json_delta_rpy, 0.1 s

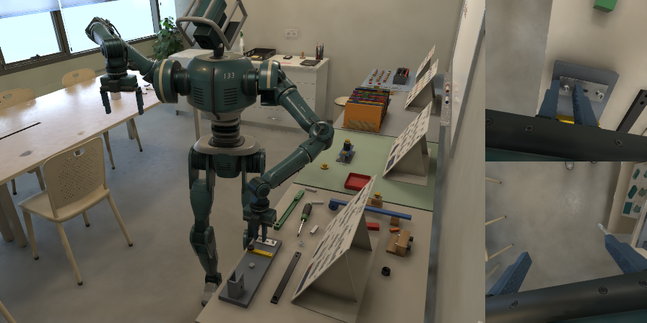R 389 -253 485, 0 0 -100, 0 100 0, 110. L 454 220 39, 0 0 -100, 27 96 0, 21. Base. Camera 1547 382 925, -87 -17 -46, -18 98 -3

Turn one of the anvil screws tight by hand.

{"left": {"rotation": {"roll": 0.0, "pitch": 0.0, "yaw": 12.4}}}
